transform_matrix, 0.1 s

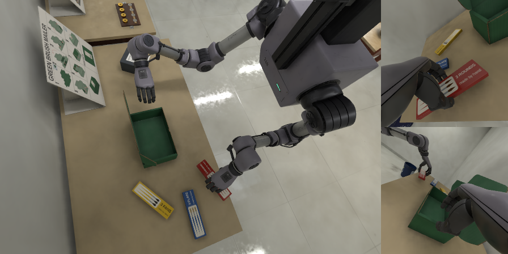R 535 -124 931, -2 34 -94, -3 94 34, 34, tips 15 22 124, 23 71 125, 5 72 125, -13 72 121, -33 72 109. L 314 297 836, 0 0 -100, -92 -39 0, 46, tips 15 -16 124, 23 -77 125, 5 -77 125, -13 -77 122, -33 -71 110. Base. Camera 595 359 1718, -24 -35 -91, -96 24 17
right matrix: -0.999 -0.025 -0.020 0.535 -0.031 0.940 0.341 -0.124 0.010 0.341 -0.940 0.931; gripper: 0.034; thumb: 0.015 0.022 0.124; index: 0.023 0.071 0.125; middle: 0.005 0.072 0.125; ring: -0.013 0.072 0.121; little: -0.033 0.072 0.109
left matrix: 0.394 -0.919 -0.003 0.314 -0.919 -0.394 -0.002 0.297 0.001 0.004 -1.000 0.836; gripper: 0.046; thumb: 0.015 -0.016 0.124; index: 0.023 -0.077 0.125; middle: 0.005 -0.077 0.125; ring: -0.013 -0.077 0.122; little: -0.033 -0.071 0.110
base: 0.000 0.000 0.000

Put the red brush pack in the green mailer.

right matrix: -0.999 -0.025 -0.020 0.535 -0.031 0.940 0.341 -0.125 0.010 0.341 -0.940 0.932; index: 0.023 0.072 0.125; middle: 0.005 0.071 0.125; ring: -0.013 0.071 0.121; little: -0.033 0.071 0.109
left matrix: 0.395 -0.919 -0.003 0.314 -0.919 -0.395 -0.002 0.295 0.001 0.004 -1.000 0.836; gripper: 0.031; thumb: 0.016 -0.038 0.120; index: 0.022 -0.064 0.123; middle: 0.005 -0.070 0.124; ring: -0.014 -0.074 0.121; little: -0.034 -0.071 0.110
base: 0.008 -0.043 0.009
